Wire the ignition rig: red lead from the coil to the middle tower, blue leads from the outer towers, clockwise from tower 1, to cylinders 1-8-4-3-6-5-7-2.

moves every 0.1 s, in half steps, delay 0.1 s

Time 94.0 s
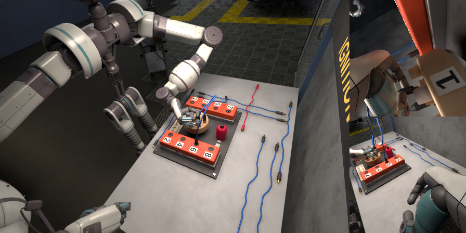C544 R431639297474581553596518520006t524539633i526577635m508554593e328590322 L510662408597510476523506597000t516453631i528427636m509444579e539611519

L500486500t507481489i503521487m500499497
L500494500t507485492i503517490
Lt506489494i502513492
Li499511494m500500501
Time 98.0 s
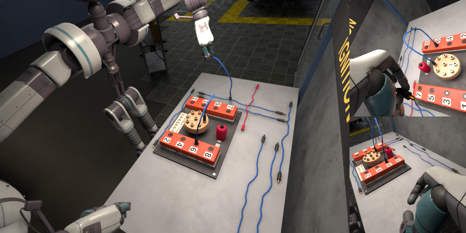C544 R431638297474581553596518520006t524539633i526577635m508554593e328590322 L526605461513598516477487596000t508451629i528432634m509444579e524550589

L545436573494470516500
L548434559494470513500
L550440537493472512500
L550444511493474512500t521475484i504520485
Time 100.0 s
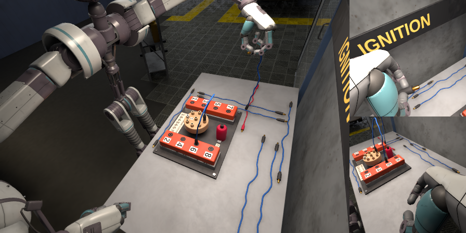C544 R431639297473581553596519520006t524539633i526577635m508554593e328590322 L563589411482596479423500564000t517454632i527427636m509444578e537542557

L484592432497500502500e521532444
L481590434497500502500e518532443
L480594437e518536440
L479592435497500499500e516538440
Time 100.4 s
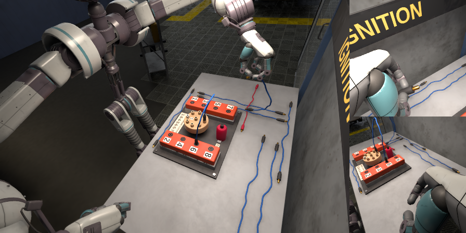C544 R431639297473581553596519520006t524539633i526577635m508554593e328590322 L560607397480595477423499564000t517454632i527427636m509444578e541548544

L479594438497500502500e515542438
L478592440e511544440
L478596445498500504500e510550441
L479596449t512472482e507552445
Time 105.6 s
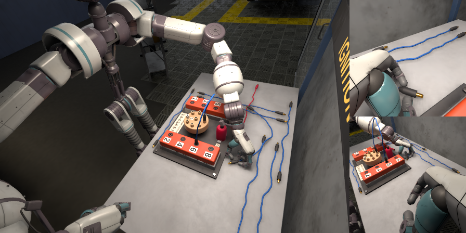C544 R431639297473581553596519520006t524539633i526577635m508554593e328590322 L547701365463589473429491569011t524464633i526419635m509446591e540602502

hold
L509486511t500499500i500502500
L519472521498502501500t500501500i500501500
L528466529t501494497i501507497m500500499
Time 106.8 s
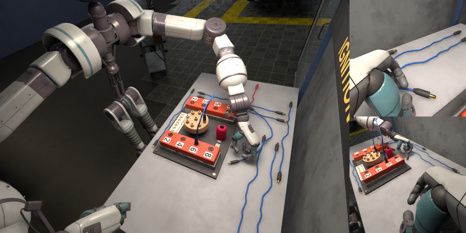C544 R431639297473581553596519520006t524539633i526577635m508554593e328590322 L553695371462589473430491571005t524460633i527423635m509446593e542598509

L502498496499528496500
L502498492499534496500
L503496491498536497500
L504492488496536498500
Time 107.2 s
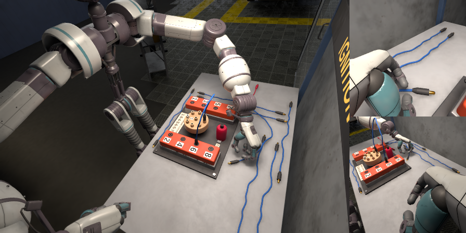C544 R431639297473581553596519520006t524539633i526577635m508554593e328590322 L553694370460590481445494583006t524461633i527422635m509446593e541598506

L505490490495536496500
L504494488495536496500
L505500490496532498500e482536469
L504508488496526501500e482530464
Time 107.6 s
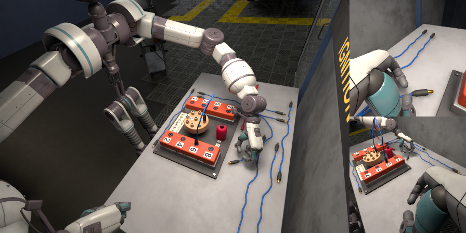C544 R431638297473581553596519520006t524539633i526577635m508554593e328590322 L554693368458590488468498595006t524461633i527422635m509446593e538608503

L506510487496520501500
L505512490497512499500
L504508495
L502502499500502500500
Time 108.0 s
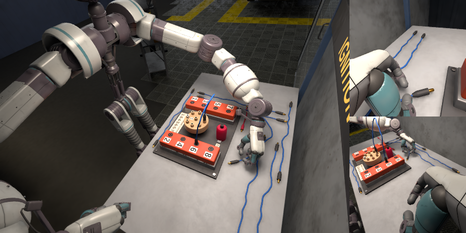C544 R431639297473581553596519520006t524539633i526577635m508554593e328590322 L555695366457590491480500598006t524461633i527422635m509446593e535614497

hold
hold
L486506497499500503500
L472512494
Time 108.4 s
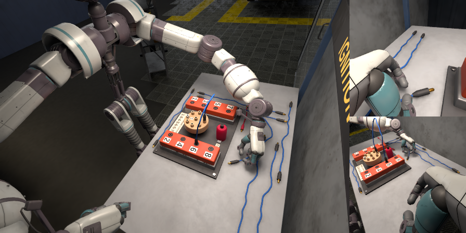C544 R431639297473581553596519520006t524539633i526577635m508554593e328590322 L555695366457590492481500598006t524461633i527422635m509446593e534614496

L464520492499500506500
L467522493
L475524495499500503500
L486524497499500503500
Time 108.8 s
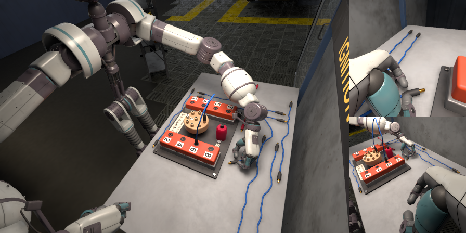C544 R431639297473581553596519520006t524539633i526577635m508554593e328590322 L548699364454588491481500598006t524461633i527422635m509446593e533617496

L497520499
L500518500
hold
hold
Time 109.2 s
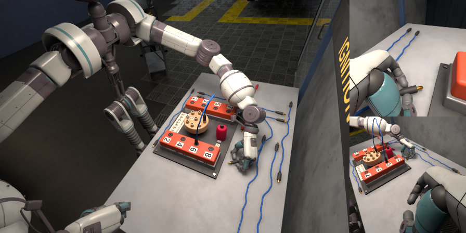C544 R431638297474581553596518520006t524539633i526577635m508554593e328590322 L547702364453588491481500598006t526461632i527422635m509446593e532620495

Lt498500501
hold
Lt498499501i499501500
Lt498496501i500504501
hold
Lt499496501i501504501
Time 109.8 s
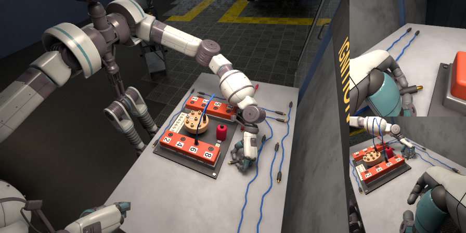C544 R431639297473581553596519520006t524539633i526577635m508554593e328590322 L547702364453588491481500598005t525460633i526423635m509446593e532620495

Lt500497499i501504498
Lt501486493i503515492m500500497
Lt503475485i505524484m500501496
Lt503473483i506526482
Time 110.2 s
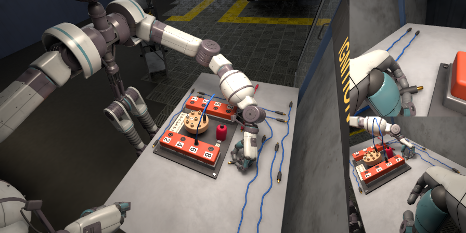C544 R431639297473581553596519520006t524539633i526577635m508554593e328590322 L547702364453588491481500598000t526457632i527427635m509446592e532620495

Lt503472484i505526483m500500496
Lm500500496
Lm500500496
Lm500500496
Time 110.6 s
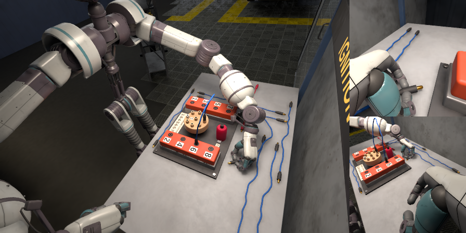C544 R431639297474581553596518520006t524539633i526577635m508554593e328590322 L547702364453588491481500598000t526456632i527428634m509446587e532620495

hold
R503498501498500501500 Lm500500496
R506488506491494501500 L500492500
R513474513483490499500 L498474501m500499497e514478510
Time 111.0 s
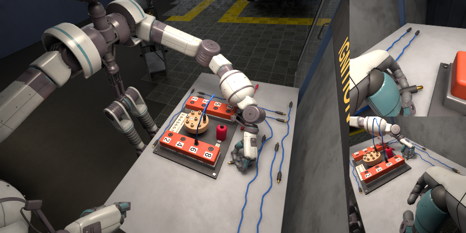C544 R431638297473581552596519520006t524539633i526577635m508554593e328590322 L547702364453588491481500598000t526456632i527428634m509446583e532620495

R518460520475484497500 L500446507499502496500t503474484i505525484m500499498
R520450527467480497500 L501422516500504493500t503477487i505522487m500499497
R521450532465480497500 L499404524501506490500t502481489i503519489m500499497
R520452530466480496500 L498396530502506489500t502483491i503516491e534422545
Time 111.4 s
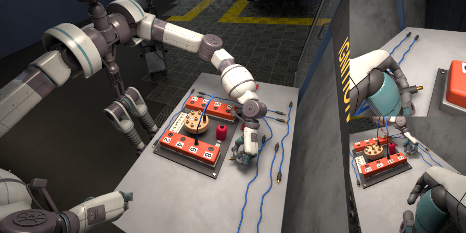C544 R434632300469589535594522527006t524539633i526577635m508554593e328585322 L548692365456589492482500598000t525456632i527428634m509445579e536613499

R518458531470478494500 L498392534504506488500t503480489i504519489m500498499e530412547
R518466531470476491500 L500394536504506488500t503477487i503522487m500499500e526416547
R515476533472476487500e475404509 L499396539502508489500t504475485i505524485e520424549
R511486538476476482500e467364519 L501398545502508489500t505472483i506526483m500500501e518428550
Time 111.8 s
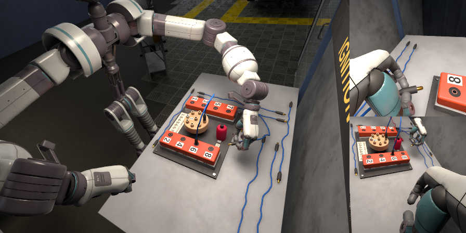C544 R438623305470595508590525536006t524539633i526577635m508554593e326578322 L548670372464593495486500599000t525456632i527428634m509444577e542596510

R509492544482476476500 L501398549501508487500e513428553
R506504546487476473500 L502402554501506487500e510432556
R502514547490476470500 L500404555502508489500e505438556
R501520545491476468500 L499406558502508489500e502442558
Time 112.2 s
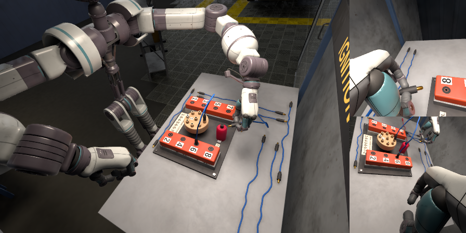C544 R441622315487598488585517550006t524539633i526577635m508554593e318550328 L548647384474596497491501600000t525456632i527428634m509444578e545578524

R501520542493478467500 L500408559502508489500e499446560
R502522544495478467500 L501410564502508489500e495448563
R507526548496480469500 L501414571502508489500e493454566
R514528548498480471500 L503416574501508487500e491458570
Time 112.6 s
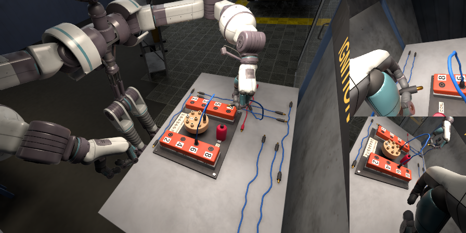C544 R442626322509598482579504561006t524539633i526577635m508554593e312544333 L548631395481598499496500600000t525456632i527428634m509444578e545569534

R522534548500480474500 L502420577502508489500e487462573
R529538545500480478500 L503422579501508490500e483464573
R539544546501480480500 L506422579501508490500
R547548546504480483500 L510426582502506489500
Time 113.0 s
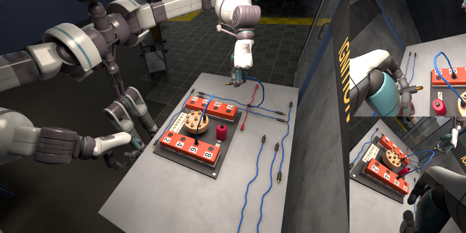C544 R447632333530594484569491572006t524539633i526577635m508554593e310549333 L549614411490600500502501600000t525456632i527428634m509444578e542561550

R553554549506480487500 L516434580502500489500
R560556549505480490500 L526436576500496488500e474476570
R563556545505480492500 L538440573501490490500e474474562
R561552542503482493500 L546442570502484489500e474476555
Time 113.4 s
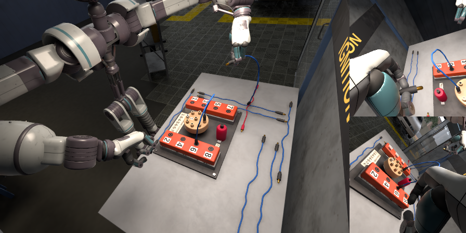C544 R458643343541591492556482581006t524539633i526577635m508554593e318564326 L552599428499600499502501600000t525456632i527428634m509444578e537556565

R551544534504486495500 L554448565501478487500t504475484i505523485e476480547
R539534527502490496500 L561450561503474486500e477480541
R521520517501494497500 L566458555503468486500t504478487i504521488e480482532
L565462553503466486500t504481489i504518490m500500499e483482525
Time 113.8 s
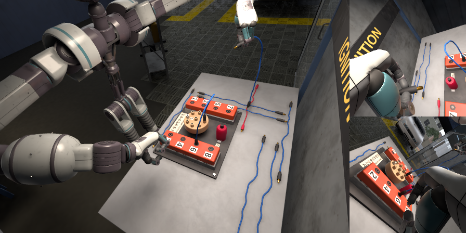C544 R469652350545589499546478586006t524539633i526577635m508554593e328581321 L564588442508600501488500599000t525456632i527428634m509444578e532552576

L554468551506464487500t504480489
R499500498 L539472549506462487500t504477487i504521488m500501500
L519478547506462487500t504475484i505523485m500500501
L501484549507462486500t505472482i506526483
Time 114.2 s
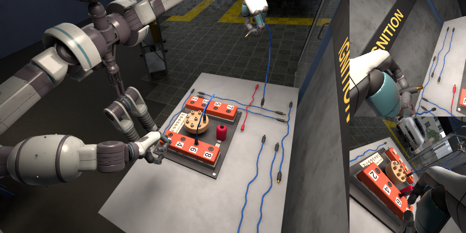C544 R470653351546589499545478586006t524539633i526577635m508554593e329583321 L576581453516599507463500593000t525456632i527428635m509444577e528549581

L478492547507464486500
L460496545508464487500e483484521
L440502546510462489500e483482518
L424506545512462490500e489482509
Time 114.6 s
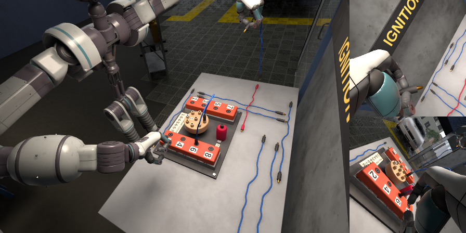C544 R470653351546589499545478586006t524539633i526577635m508554593e329583321 L573579464521596516440500580000t525456632i527428634m509444578e524547587

L413518542512464490500e493486504
L414526539512466492500e497486499
L422534534511470495500e501486494
L433548529509476496500
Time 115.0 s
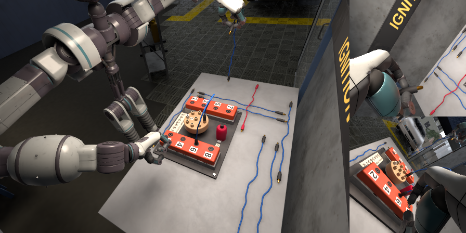C544 R470653351546589499545478586006t524539633i526577635m508554593e329583321 L556581473523593528421501561000t525456632i527428634m509444578e522544590

L446564520509482496500
L457572511509486499500
L468572492507496500500
L473566470509506499500e527500454
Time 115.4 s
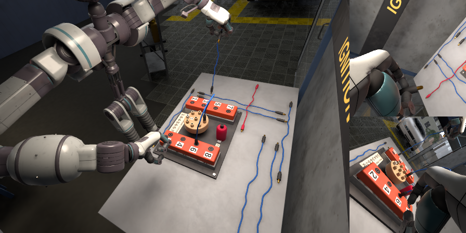C544 R470653351546589499545478586006t524539633i526577635m508554593e329583321 L545593479521591536413501550000t525456632i527428634m509444578e524545587

L470550446511514498500e535486432
L465534427512522497500t504475484i505523486e537476414
L458518410514528496500t505472482i506526484
L456508402514532496500t505475484i505523486m500500499
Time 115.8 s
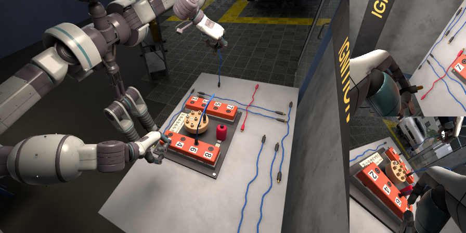C544 R470653351545589499545478586006t524539633i526577635m508554593e329583321 L539604469526588540418498557000t525456632i527428634m509444578e531543574

L454510403514534496500t504479487i504520489
L456516410514536496500t503482490i503516492m500499498e523478397
L457526418512536497500t502486493i502513494e517484408
L457534426511536498500t503483491i503516492m500501500e514496419
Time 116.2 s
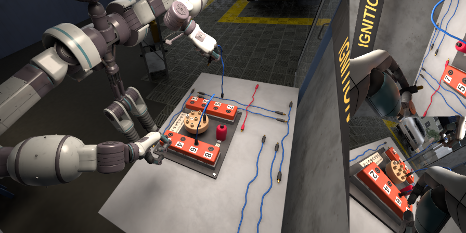C544 R470653351545589499545478586006t524539633i526577635m508554593e329583321 L530606449539582542434494575000t525456632i527428635m509444577e537538551

L459546433511536498500t503480488i504519489m500501501e515510428
L465556442509536496500t504477486i505521487e514518434
L468562447507534493500t504474484i505524485m500500501e512524437
L471566452506532487500t505472482i506526483e511528436
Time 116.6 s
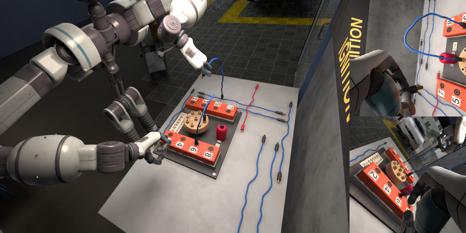C544 R470653351545589499545478586006t524539633i526577635m508554593e329583321 L522615435551578537454488588000t526456632i527428635m509444577e540539534

L473568455501530480500e509532430
L474574457498528475500e509538422
L478574459496524472500e505546416
L482574462494522468500e499550410
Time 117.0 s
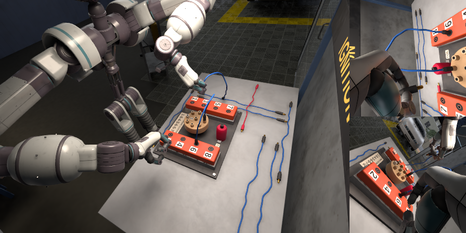C544 R470653351545589499545478586006t524539633i526577635m508554593e329583321 L517629425568569526473491596000t526456632i527428635m509444578e542545518

L482574462492520465500e496556405
L480576463492520465500e492562403
L482574464490518466500e487562406
L484570465489516469500e484564417
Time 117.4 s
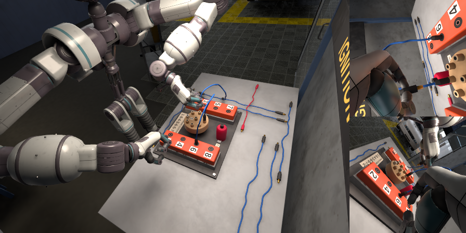C544 R470653351545589499545478586006t524539633i526577635m508554593e329583321 L514643416585552512486500599000t526456632i527428635m509444578e542556499

L486558471491514475500e489572443
L490546478492512481500e494574473
L495528489495508489500e500550493
hold
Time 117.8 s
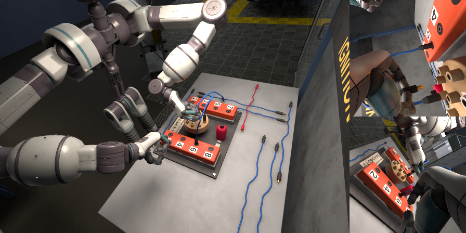C544 R470654351545589499545478586006t524539633i526577635m508554593e329583321 L511655409593536500497508600000t526456632i527428635m509444578e540571486

Lt503475484i505523485
Lt503478487i504520488
Lt502481490i503517491m500499498
Lt502485492i502514493
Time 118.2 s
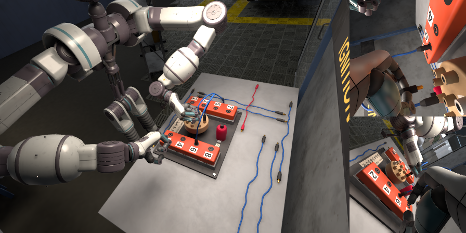C544 R470653351546589499545478586006t524539633i526577635m508554593e329583321 L511656408594534498499509600000t526456632i527428635m509444578e539573486

Lt502487493i500512494m500500499
Li496512493m500501501
Li501512494
hold
